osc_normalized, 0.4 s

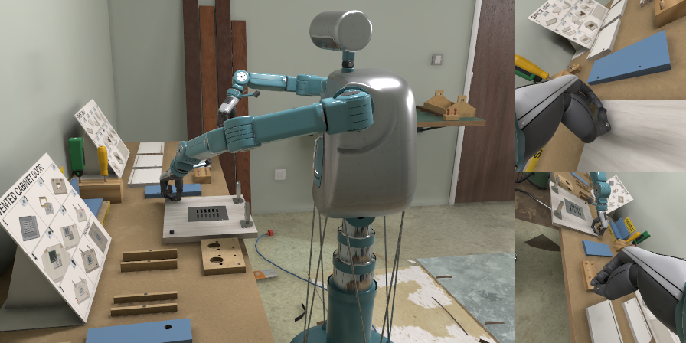R 499 -381 182, 0 0 -100, 50 87 1, 0, tips 8 40 123, 20 47 125, 3 51 126. L 632 17 17, 3 -2 -100, -85 53 -3, 2, tips 17 -34 106, 18 -56 108, 7 -45 63. Base. Camera 189 1550 602, 9 -95 -29, -99 -10 1

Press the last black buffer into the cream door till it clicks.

[0.000, 0.000, 0.000, 0.000, 0.000, 0.000, 1.00, 0.000, 0.000, 0.000, 0.000, 0.000, 0.000, 0.000, 0.000, 0.000, -0.010, -0.009, 0.054, -0.005, -0.004, -0.015, 1.00, 0.000, 0.000, 0.000, 0.000, 0.000, 0.000, 0.000, 0.000, 0.000, 0.000, 0.000, 0.000]
